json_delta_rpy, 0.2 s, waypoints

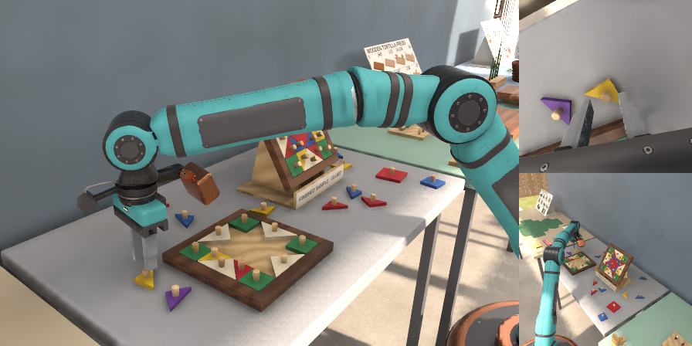R 797 567 51, 0 0 -100, 94 -35 0, 34. Base. Camera 268 1106 526, 44 -81 -39, -88 -48 1

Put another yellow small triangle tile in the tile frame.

{"arm": {"position": {"x": 0.1, "y": -1.1, "z": -11.0}}, "base": {"forward": 0.0, "left": -0.1, "turn_left": 0.0}}
